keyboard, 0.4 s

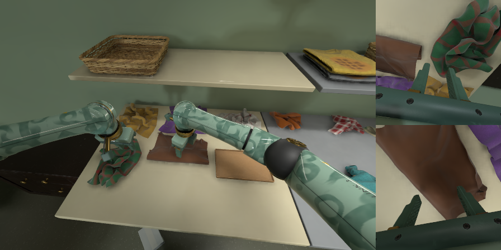R -17 518 369, -5 99 10, 48 -7 88, 71. L -237 472 340, 3 97 24, -100 0 9, 34. Base. Head 6 46. Camera 1406, 0 72 70, 100 0 0

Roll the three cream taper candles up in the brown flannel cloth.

R> a17 r1 s8 k3 q12 l2 z10 L> a26 r18 s26 k3 z3
